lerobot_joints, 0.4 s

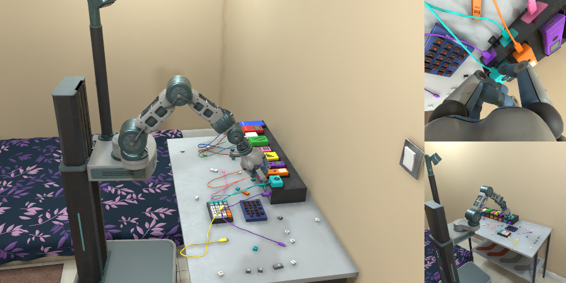R joints 73 -74 36 101 -3 11 -4, 650 -136 120, 53 6 -85, 84 10 53, 0, tips 0 21 128, 20 0 157, 0 -19 95, -20 0 158. Torso joints 585. Base. Camera 322 -1707 1115, 6 89 -46, 100 -6 2
{"j1.pos": 73.2, "j2.pos": -73.7, "j3.pos": 36.2, "j4.pos": 101.1, "j5.pos": -3.2, "j6.pos": 10.8, "j7.pos": -4.4, "grip.pos": 0, "thumb_x.pos": 0.0, "thumb_y.pos": 21.5, "thumb_z.pos": 128.0, "index_x.pos": 20.0, "index_y.pos": 0.0, "index_z.pos": 157.4, "middle_x.pos": 0.0, "middle_y.pos": -18.7, "middle_z.pos": 95.3, "ring_x.pos": -20.1, "ring_y.pos": 0.0, "ring_z.pos": 157.8, "t1.pos": 585.3, "forward.pos": 0.0, "left.pos": 0.0, "turn_left.pos": 0.0}

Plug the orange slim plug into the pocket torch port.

{"j1.pos": 72.6, "j2.pos": -72.8, "j3.pos": 38.2, "j4.pos": 100.3, "j5.pos": -3.4, "j6.pos": 9.5, "j7.pos": -4.8, "grip.pos": 0, "thumb_x.pos": 0.0, "thumb_y.pos": 27.4, "thumb_z.pos": 121.6, "index_x.pos": 19.8, "index_y.pos": 0.0, "index_z.pos": 158.0, "middle_x.pos": 0.0, "middle_y.pos": -23.3, "middle_z.pos": 98.0, "ring_x.pos": -20.2, "ring_y.pos": 0.0, "ring_z.pos": 157.8, "t1.pos": 585.2, "forward.pos": 0.2, "left.pos": 0.0, "turn_left.pos": 0.0}
